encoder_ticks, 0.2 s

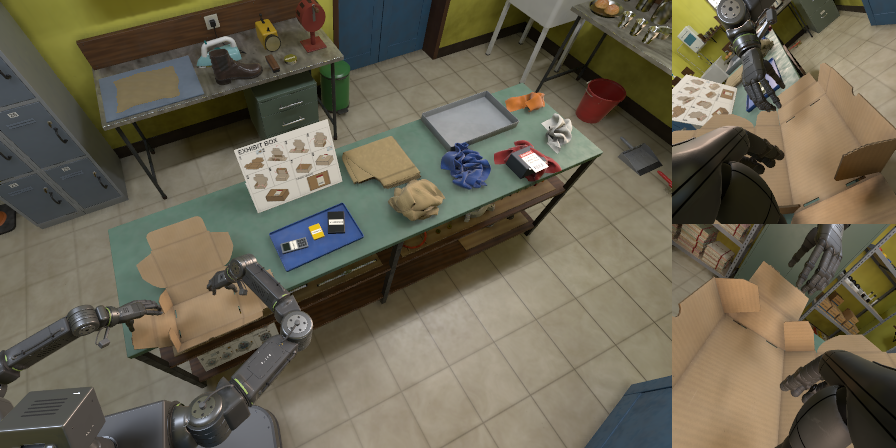R joints 64 56 -70 90 110 -63 -59, 519 -217 920, 1 6 -100, 15 99 6, 66, tips 13 2 106, 17 79 107, 3 82 105, -11 81 102, -23 81 89. L joints 76 45 -81 116 78 -54 3, 460 41 968, 1 -4 -100, -38 92 -4, 81, tips 13 11 103, 18 -88 105, 3 -90 106, -11 -90 102, -23 -88 85. Torso joints 726. Base. Camera -70 -502 2177, 51 -12 -85, -25 -97 -1
2774,2690,1251,3069,3296,1330,1374,66,13,2,106,17,79,107,3,82,105,-11,81,102,-23,81,89,2910,2557,1122,3364,2940,1436,2082,81,13,11,103,18,-88,105,3,-90,106,-11,-90,102,-23,-88,85,726,0,0,2048

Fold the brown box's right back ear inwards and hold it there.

2756,2734,1274,3055,3330,1352,1361,64,13,2,105,17,77,105,3,77,105,-11,78,102,-23,79,90,2919,2436,1103,3284,2894,1444,2127,81,13,11,104,18,-89,104,3,-89,106,-11,-90,102,-23,-88,85,727,0,0,2048
